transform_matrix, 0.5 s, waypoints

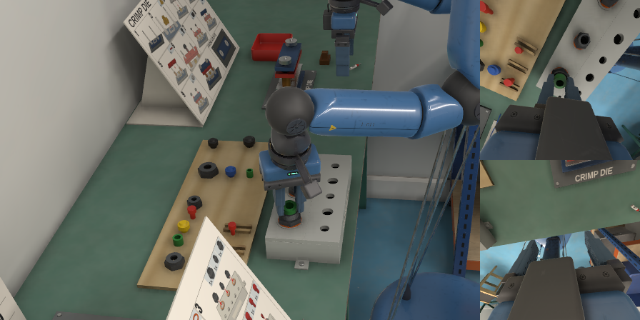R 315 -159 130, 0 0 -100, 0 -100 0, 94. L 370 317 83, 8 -21 -97, -94 -35 0, 25. Base. Camera 181 1307 857, 22 -80 -55, -97 -21 -8
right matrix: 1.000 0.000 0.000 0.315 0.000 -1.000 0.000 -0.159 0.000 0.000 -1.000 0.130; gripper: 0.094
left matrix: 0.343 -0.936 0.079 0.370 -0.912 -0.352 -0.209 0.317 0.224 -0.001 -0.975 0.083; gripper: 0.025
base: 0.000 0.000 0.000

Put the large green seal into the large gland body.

left matrix: 0.353 -0.936 0.006 0.371 -0.936 -0.353 -0.010 0.313 0.012 -0.002 -1.000 0.081; gripper: 0.000
